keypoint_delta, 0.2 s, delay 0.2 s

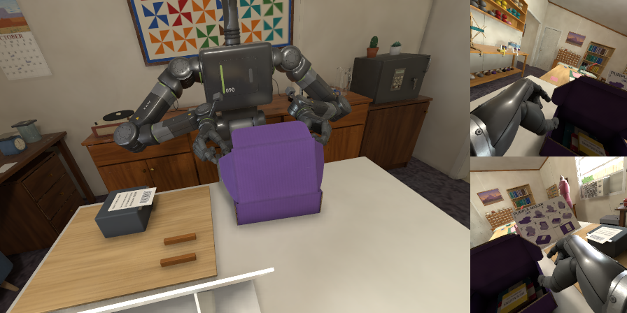R -74 315 561, 58 51 -63, -63 -21 -75, 26, tips 15 18 125, 15 75 126, 7 44 75, -10 40 66, -22 39 59. L 196 316 589, -46 47 -75, -73 27 62, 23, tips 15 -20 124, 15 -74 126, 7 -43 74, -10 -40 65, -22 -39 59. Base. Camera 458, -5 49 87, 99 10 0

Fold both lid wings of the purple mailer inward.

R493464462489546558496552541t500499500i500501500m500500500l500500500 L525480472493544559480541535t500501500i500499500m500500500r500500500l500500500 B500500500
